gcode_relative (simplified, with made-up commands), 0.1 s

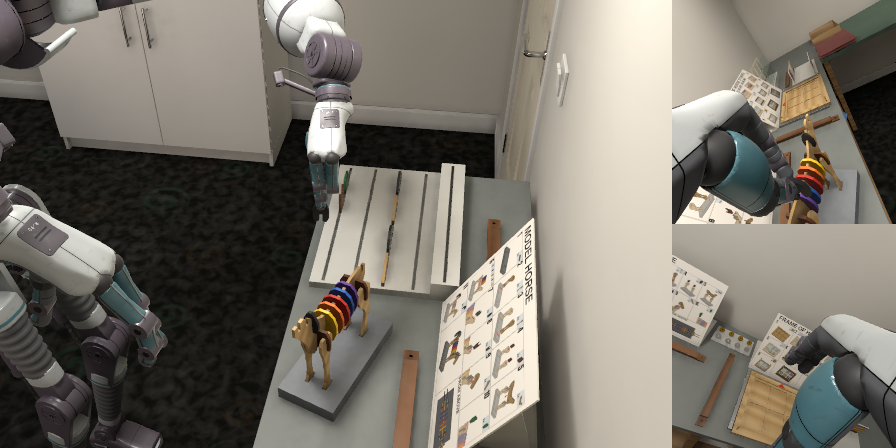R 599 -478 532, 0 0 -100, 100 0 0, 119, tips 21 -14 152, 30 130 154, 6 130 155. L 680 65 321, 3 -21 -98, -35 91 -20, 0, tips 21 -48 153, 25 -68 155, 9 -56 79. Base. Camera 1032 -919 1152, -24 72 -65, 95 30 -2

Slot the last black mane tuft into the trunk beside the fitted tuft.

T2 G91 G1 X6.1 Y-28.0 Z1.0 A-0.1 B-0.6 C-3.3 S0.0
